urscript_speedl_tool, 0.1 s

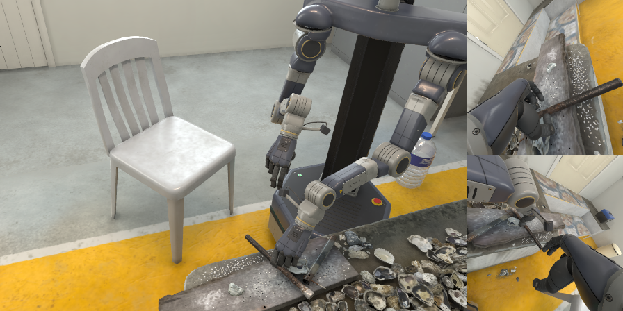R 199 817 941, 1 100 2, -45 2 -89, 62, tips 15 8 124, 24 86 125, 6 85 125, -10 40 66, -21 39 60. L 196 958 721, -3 100 -3, 65 4 76, 17, tips 16 -24 107, 17 -69 108, 6 -44 74, -10 -40 66, -21 -39 60. Camera 1021, 3 61 79, 100 -5 0

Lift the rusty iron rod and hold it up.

speedl(in_tool([0.000, 0.000, 0.000, 0.00, 0.00, 0.00]), a=5) # right
rq_move(88) # right
set_thumb([0.000, 0.000, 0.000]) # right
set_index([0.000, 0.000, 0.000]) # right
set_middle([0.000, 0.000, 0.000]) # right
set_ring([0.000, 0.000, 0.000]) # right
set_little([0.000, 0.000, 0.000]) # right
speedl(in_tool([0.002, 0.005, 0.083, 0.10, -0.02, -0.05]), a=5) # left
rq_move(210) # left
set_thumb([0.000, 0.000, 0.000]) # left
set_index([0.000, 0.000, 0.000]) # left
set_middle([0.000, 0.000, 0.000]) # left
set_ring([0.000, 0.000, 0.000]) # left
set_little([0.000, 0.000, 0.000]) # left
